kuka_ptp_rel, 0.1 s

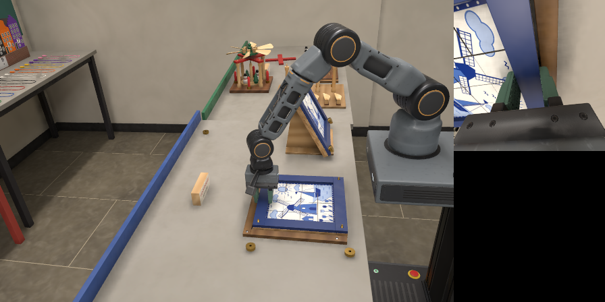R joints -20 49 98 1 34 109, 501 161 31, -2 0 -100, 100 1 -2, 32. Torso joints 577. Base. Camera 344 1138 775, 22 -84 -50, -97 -21 -9

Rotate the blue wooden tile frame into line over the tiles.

PTP_REL {A1 0.00, A2 0.03, A3 -0.06, A4 0.00, A5 0.03, A6 0.00}
GRIP(44.4)
